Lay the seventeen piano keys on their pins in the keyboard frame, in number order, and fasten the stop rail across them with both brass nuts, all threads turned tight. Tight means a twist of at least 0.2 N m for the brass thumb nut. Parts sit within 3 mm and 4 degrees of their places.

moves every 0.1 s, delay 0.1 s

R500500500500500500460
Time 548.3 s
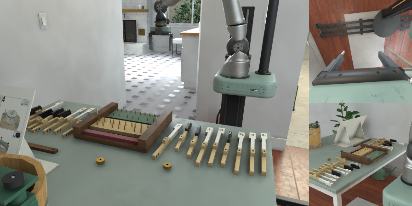C520 R506549622500600500593500463110e585450605

R501501495500499500460
R503504487500497500460
R505507476500494500468
R506510466500491500500
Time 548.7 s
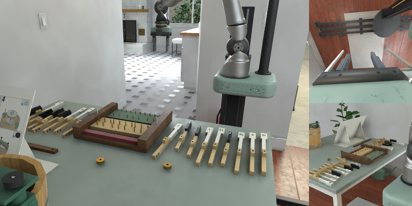C520 R507551618500600500594500466047e585449604

R507511458500489500500
R509513452500488500500
R510514449500487500500
R510515449500486500500
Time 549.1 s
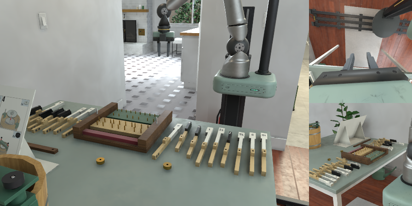C520 R510556598500600500599500483038e586449601

R510515449500487500500
R510514449499487500500
R509514449499487500500
R509514450500487500500
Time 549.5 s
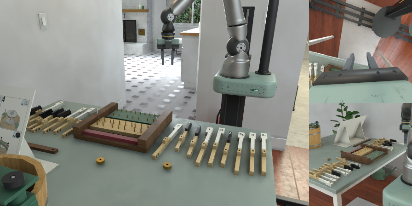C520 R515563572500600500600500507038e583450595

R510514449500487500500
R510515449499487500500
R509515449499487500500
R509514449500487500500
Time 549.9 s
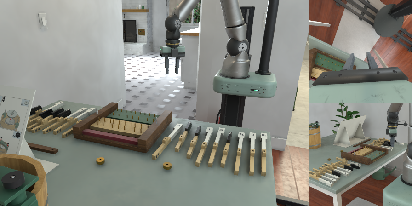C520 R519569552500600500597500524038e578452590

R510514449500487500500e480511482
R510514449499487500500
R509514449499487500500
R510514449500486500500
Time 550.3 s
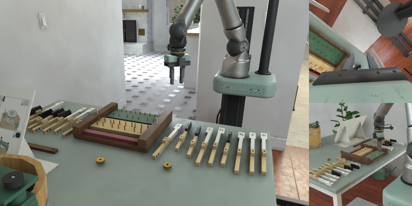C520 R524576526500600500589500546038e567458579

R510515449500487500500
R509515449499487500500
R509514449499487500500
R510514450500487501500
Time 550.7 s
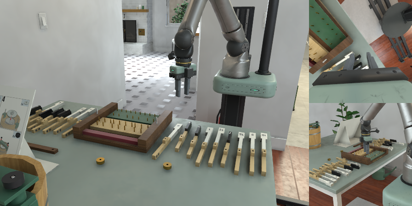C520 R527582506501600500579500561038e562465569

R510514449500487501500
R510514449499487500500
R509514449499487500500
R509515449500487500500
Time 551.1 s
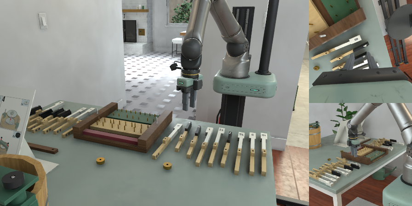C520 R532588483500600500565500576038e558476554

R510515449500487500500
R510514449499487500500
R509513452499487501500
R508512457499489501500
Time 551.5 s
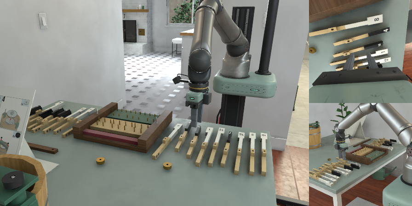C520 R536595460500600500548499588038e556491539

R507510465499491500500
R504507475500493500500
R502504485
R501501494499499500500
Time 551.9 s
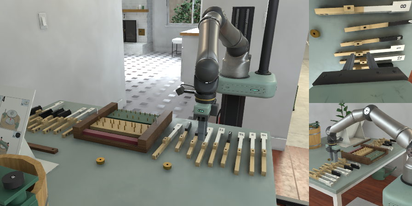C520 R539599446500600501537499593038e559505527

hold
hold
R500502500
R500510500
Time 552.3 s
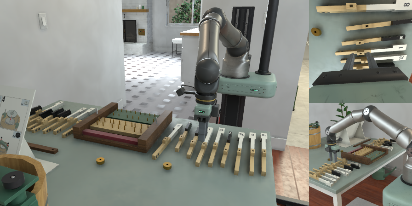C520 R539599446500600500536500593038e559505527

R501517500
R501517500
R500514500
R499509500
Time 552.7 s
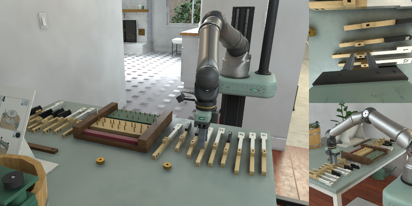C520 R539605446500600500536500593038e559508526

R500504500
hold
R500501500
R500500500500500500475
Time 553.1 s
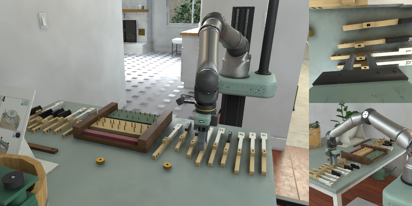C520 R539607446500600500536500593038e558510525

R500500500
hold
hold
R500499500
R500492500
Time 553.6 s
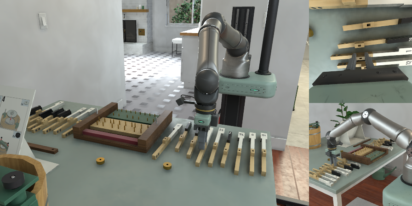C520 R539607446500600500536500593025e558510525

R500483500
R499473501
R496466502
R488463506
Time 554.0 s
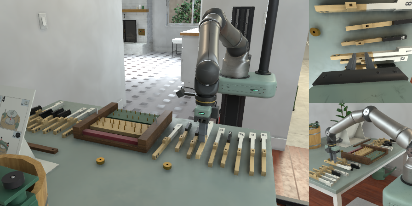C520 R539598446500600500536500593025e559506527

R479465511
R470475516
R463485519
R459494521
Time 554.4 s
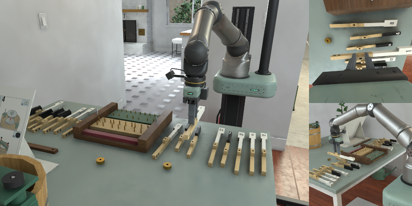C520 R528585452500600500536500593025e557499533

R458498521
R459500521
R459501522
R459500522
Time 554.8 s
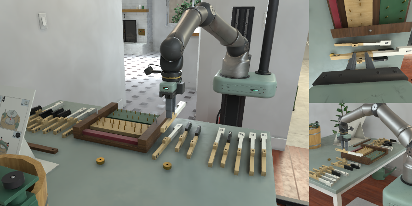C520 R509584461500600500536500593025e549500538

R459501521e482512511
R465506518e483515509
R472511514
R484513508
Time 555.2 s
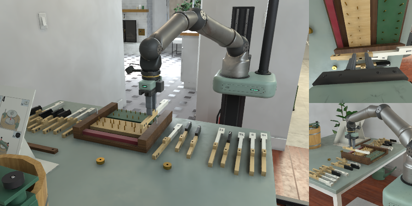C520 R493586470501600500536500593025e541505543

R493512504500500501500
R498507501
hold
hold
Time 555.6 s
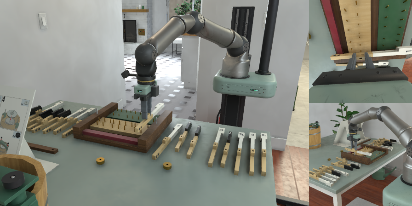C520 R489590472500600500536500593025e539509544

R501500500
R501502500500500499500
R501504501
R500506501
R500506500
R500506500
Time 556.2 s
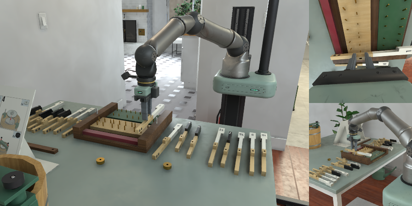C520 R490592472500600500536500593025e539509544

R500505500
R500505500
R500506500
R501506500
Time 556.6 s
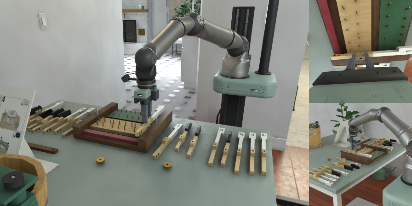C520 R490595472500600500536500593025e539511544

R501505500
R500505500
R500505500
R500505499
